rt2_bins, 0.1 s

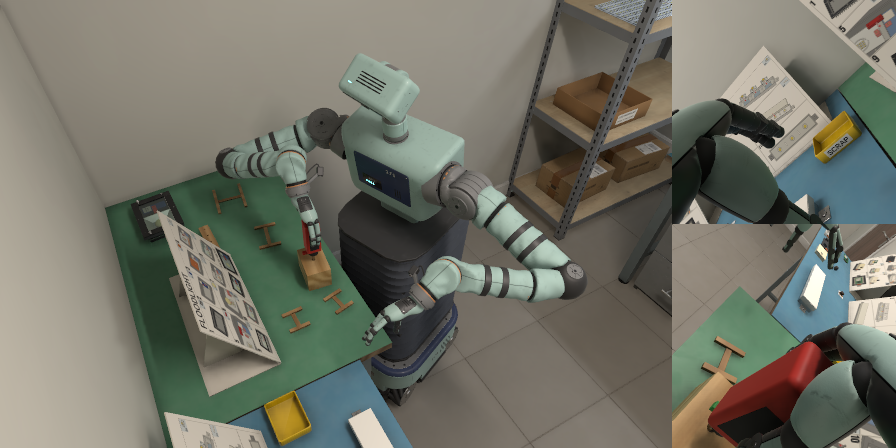R 350 -62 179, 1 0 -100, 49 87 0, 62, tips 13 2 104, 18 77 106, 3 76 105. L 463 267 149, 43 -13 -89, -86 23 -45, 81, tips 13 10 103, 18 -89 104, 3 -89 105. Base. Camera 985 637 1165, -51 -48 -71, -66 75 -4

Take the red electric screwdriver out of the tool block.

0 128 128 128 128 128 128 71 128 130 128 128 128 128 128 126 128 128 128 128 128 128 128 0 128 128 128 128 128 128 128 128 128 128 128 128
